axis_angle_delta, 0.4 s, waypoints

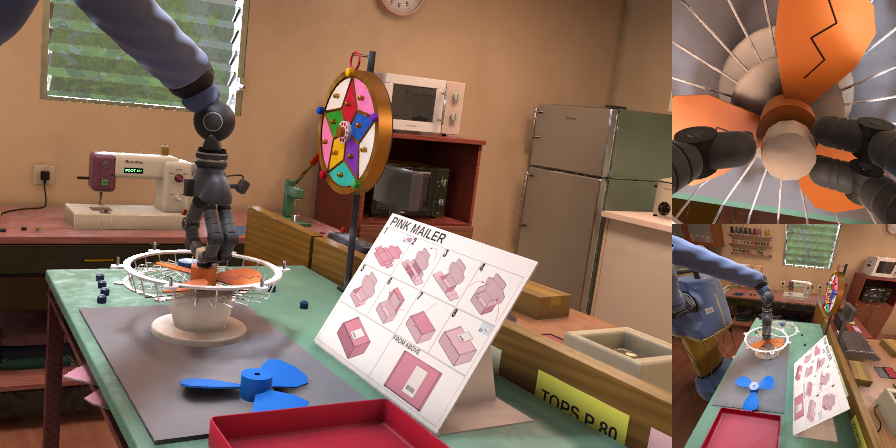R 685 -93 1012, 0 0 -100, 41 -91 0, 36, tips 0 -30 158, 15 28 160, -15 28 160. Base. Camera 639 -1498 1333, 20 97 -16, 98 -19 10

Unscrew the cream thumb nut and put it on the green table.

position: 0.2 -0.2 0.0; rotation: 0.00 0.00 -1.00 46.1; gripper: 3.5; thumb: 0.0 0.0 0.0; index: 0.0 0.0 0.0; middle: 0.0 0.0 0.0
base: 0.0 0.0 0.0
